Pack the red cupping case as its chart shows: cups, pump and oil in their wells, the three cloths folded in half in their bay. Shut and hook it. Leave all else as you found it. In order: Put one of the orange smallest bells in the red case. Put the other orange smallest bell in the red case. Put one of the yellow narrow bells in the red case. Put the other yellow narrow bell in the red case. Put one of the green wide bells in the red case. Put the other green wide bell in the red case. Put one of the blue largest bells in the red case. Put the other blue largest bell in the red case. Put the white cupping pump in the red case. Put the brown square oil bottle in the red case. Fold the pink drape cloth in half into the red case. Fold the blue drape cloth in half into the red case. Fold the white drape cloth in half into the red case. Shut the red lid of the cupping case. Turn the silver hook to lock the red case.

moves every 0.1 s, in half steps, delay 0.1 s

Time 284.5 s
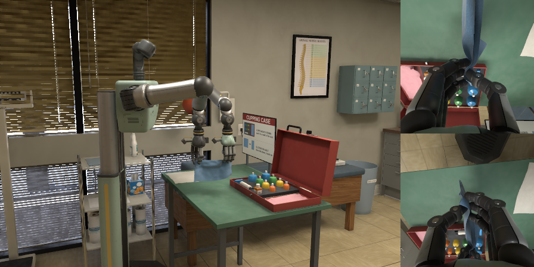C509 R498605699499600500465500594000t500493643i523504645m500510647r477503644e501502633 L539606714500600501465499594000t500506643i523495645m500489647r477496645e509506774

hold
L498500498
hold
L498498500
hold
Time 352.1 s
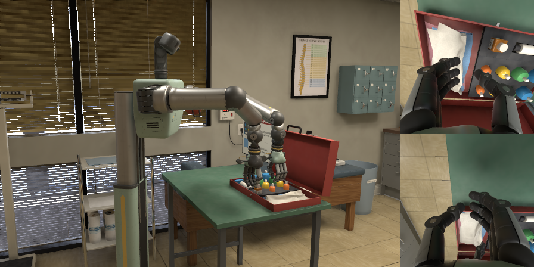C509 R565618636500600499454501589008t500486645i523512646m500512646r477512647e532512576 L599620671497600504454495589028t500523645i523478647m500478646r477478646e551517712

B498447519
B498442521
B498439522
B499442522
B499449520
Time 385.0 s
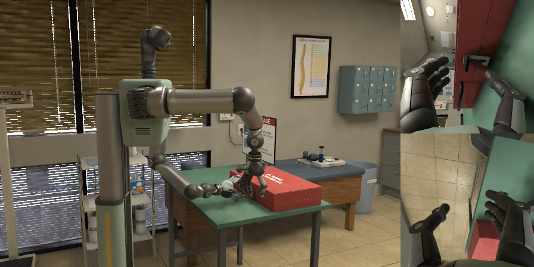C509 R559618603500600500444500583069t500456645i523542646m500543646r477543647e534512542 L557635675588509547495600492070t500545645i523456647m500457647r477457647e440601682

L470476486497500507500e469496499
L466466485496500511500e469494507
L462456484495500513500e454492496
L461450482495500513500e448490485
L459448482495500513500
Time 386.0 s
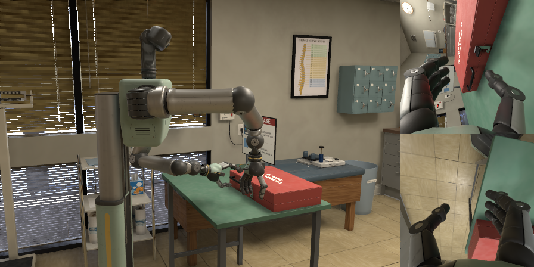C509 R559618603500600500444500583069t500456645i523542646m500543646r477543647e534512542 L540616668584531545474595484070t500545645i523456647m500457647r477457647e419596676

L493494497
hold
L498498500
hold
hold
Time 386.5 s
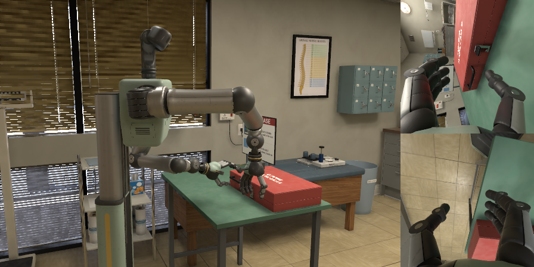C509 R559618603500600500444500583069t500456645i523542646m500543646r477543647e534512542 L539615667583532545473595483070t500545645i523456647m500457647r477457647e418596675

hold
hold
hold
hold
hold
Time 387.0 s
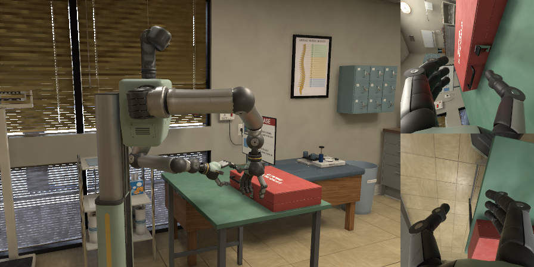C509 R559618603500600500444500583069t500456645i523542646m500543646r477543647e534512542 L539615667583532545473595483070t500545645i523456647m500457647r477457647e418596675

done
